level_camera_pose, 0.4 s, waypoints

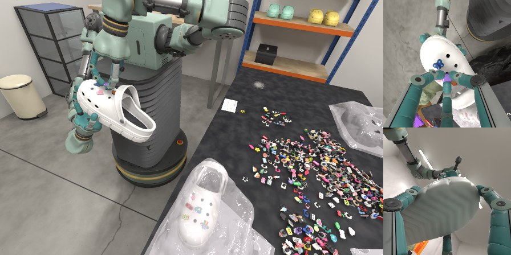R -281 352 520, 51 -86 -2, -63 -35 -69, 117, tips 0 -64 148, 58 34 148, -59 34 148. L -232 277 516, -31 95 -5, 41 18 90, 11, tips 0 13 146, 12 -7 146, -13 -7 146. Camera 583, 5 64 77, 100 -7 0
R430588380551414498437465431117t500500500i500500500m500500500 L442569379469595495541518590011t500500500i500500500m500500500

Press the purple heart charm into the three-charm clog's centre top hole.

R430588380550414498437465431102t498535497i468483498m545468493 L441571379469595495541518589000t500495497i490506495m508503496
